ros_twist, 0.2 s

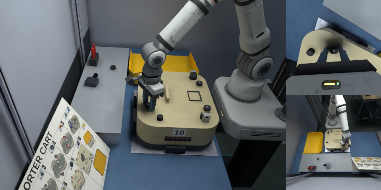R 504 162 158, 0 0 -100, 53 -85 0, 38. Base. Camera 554 857 769, -3 -78 -63, -100 -1 6

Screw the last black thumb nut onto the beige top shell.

twist: {linear: {x: 0.003, y: -0.004, z: 0.084}, angular: {x: 0.00, y: 0.00, z: 0.04}}
gripper: {position: 0.038}
cmd_vel: {linear: {x: 0.000, y: 0.000}, angular: {z: 0.00}}
